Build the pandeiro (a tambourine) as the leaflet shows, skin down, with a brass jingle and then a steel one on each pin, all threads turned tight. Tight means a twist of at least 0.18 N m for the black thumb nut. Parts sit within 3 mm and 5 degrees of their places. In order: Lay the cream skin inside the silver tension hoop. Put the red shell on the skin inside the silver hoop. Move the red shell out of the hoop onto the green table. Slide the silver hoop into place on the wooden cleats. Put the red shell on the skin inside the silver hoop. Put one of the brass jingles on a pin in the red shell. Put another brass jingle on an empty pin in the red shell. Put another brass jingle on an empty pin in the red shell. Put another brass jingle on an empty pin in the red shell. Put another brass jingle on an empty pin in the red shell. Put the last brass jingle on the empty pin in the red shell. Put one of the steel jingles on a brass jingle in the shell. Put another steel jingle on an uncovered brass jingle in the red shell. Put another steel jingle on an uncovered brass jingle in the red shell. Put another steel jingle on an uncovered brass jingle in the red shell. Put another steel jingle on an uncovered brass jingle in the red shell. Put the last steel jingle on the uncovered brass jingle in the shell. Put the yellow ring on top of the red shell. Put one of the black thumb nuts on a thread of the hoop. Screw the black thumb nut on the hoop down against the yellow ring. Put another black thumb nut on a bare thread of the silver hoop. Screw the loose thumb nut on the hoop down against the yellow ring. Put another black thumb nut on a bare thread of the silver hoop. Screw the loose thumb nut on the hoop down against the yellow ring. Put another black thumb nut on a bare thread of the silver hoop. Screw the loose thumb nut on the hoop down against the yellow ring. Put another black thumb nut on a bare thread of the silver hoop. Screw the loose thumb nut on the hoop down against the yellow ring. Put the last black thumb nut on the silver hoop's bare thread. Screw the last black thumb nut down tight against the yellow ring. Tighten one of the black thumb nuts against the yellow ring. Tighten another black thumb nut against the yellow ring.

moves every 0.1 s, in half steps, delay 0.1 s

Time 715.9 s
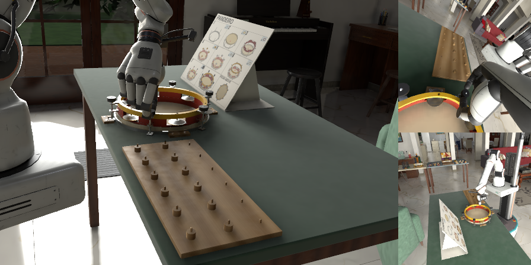C522 R474592498499600499510499400014t523542654i525592656m509563594r486560582l469558574e437464453

R501496496501404498500m500499508l500499504
R501496496499404497500i499500500m500499507r500498505l500500502
R501498496499404497500l501500502
R501498496501404498500m500500502r500499504l501500502
R501498496503404499500r500500503l501500502
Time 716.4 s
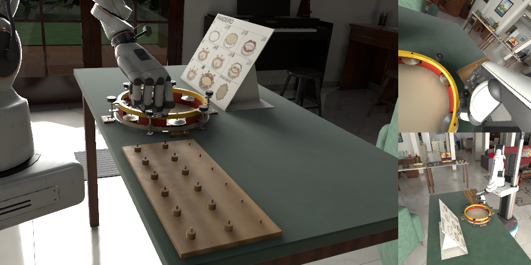C522 R475592498500600498586499448014t524541654i524592656m509562604r486556591l469556581e428453438

R501496496503404499500r500501502l500500503
R501496496503406499500r500501502
R503498499503404499500
R499498496503428499500
R498498493502470501500t500501500
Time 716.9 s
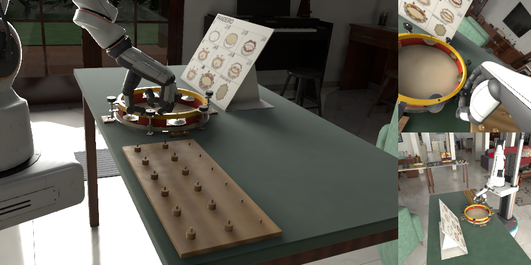C522 R476592498501600499594500535015t524541654i524592656m509562605r486557594l469556585e427446421

hold
hold
hold
Rt500504500i500495500
hold
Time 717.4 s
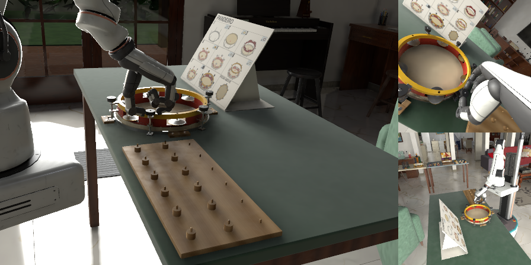C522 R476592498500600500591500542013t524542654i524591656m509562605r486557594l469556585e426446420

hold
Rt500498500i500495500
Rt500499500i500499500
Rt501506498i501493497m500500498r500500497l501500498
Rt501513495i502488494m500500495r500500496l501501496
Rt501509496i502491495r500500496
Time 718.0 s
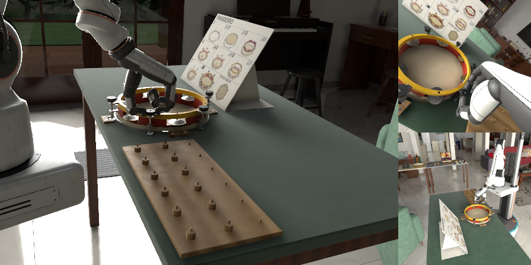C522 R476592498500600500591500542008t524545654i525586656m509562603r486557592l470556583e426446420

R500498500500528500500t501507498i501492497m500500495r500500496l501501496
R501498498500572500500t501507498i501493497m500500496r500500496l501501497
R498498499500600500500t501509497i501492497m500500496r500500496l501501497
R496500499500608500500t503512496i502491496m500500496r500501496l500501497
R496500499497608501500t504513495i502489495m500500496r499501496l500500497
